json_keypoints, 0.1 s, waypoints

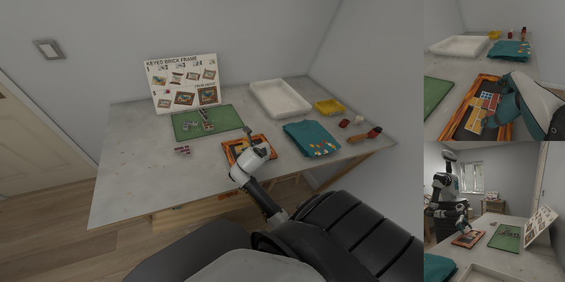R 382 -439 64, 63 -14 -76, -22 -98 0, 57, tips 14 -2 124, 15 96 126, 6 43 74, -10 40 66, -22 39 59. Base. Camera 71 -41 663, 56 -31 -77, -48 -88 1
{"arm": {"points": [306.2, -422.3, 156.0, 390.2, -401.3, 64.3, 373.5, -476.8, 64.3], "thumb": [14.4, -2.3, 124.4], "index": [14.9, 96.4, 125.5], "middle": [6.0, 43.5, 74.3], "ring": [-10.0, 40.2, 66.2], "little": [-21.6, 39.1, 59.4]}, "base": [0.0, 0.0, 0.000]}

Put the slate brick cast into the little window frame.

{"arm": {"points": [313.0, -421.8, 161.3, 396.0, -401.3, 69.5, 381.3, -472.7, 69.2], "thumb": [14.4, 2.7, 124.4], "index": [14.9, 92.4, 125.5], "middle": [6.0, 43.5, 74.4], "ring": [-9.9, 40.8, 64.9], "little": [-20.9, 39.6, 59.5]}, "base": [0.1, 0.1, 0.000]}
